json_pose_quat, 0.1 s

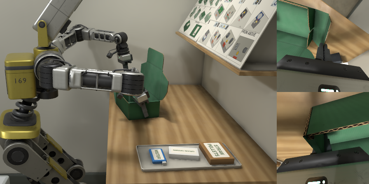R 476 -79 805, 35 0 -94, -1 100 0, 9. L 470 221 919, 17 -8 -98, -2 100 -9, 2. Base. Camera 5 -1335 1356, 31 90 -31, 95 -31 3
{"right": {"position": [0.476, -0.079, 0.805], "rotation": [0.176, -0.007, 0.984, 0.001], "gripper": 0.009}, "left": {"position": [0.470, 0.221, 0.919], "rotation": [0.087, -0.013, 0.995, -0.043], "gripper": 0.002}, "base": [0.000, 0.000, 0.000]}

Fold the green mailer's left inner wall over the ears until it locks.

{"right": {"position": [0.477, -0.079, 0.802], "rotation": [0.174, -0.007, 0.985, 0.002], "gripper": 0.007}, "left": {"position": [0.471, 0.203, 0.929], "rotation": [0.088, -0.013, 0.995, -0.039], "gripper": 0.000}}
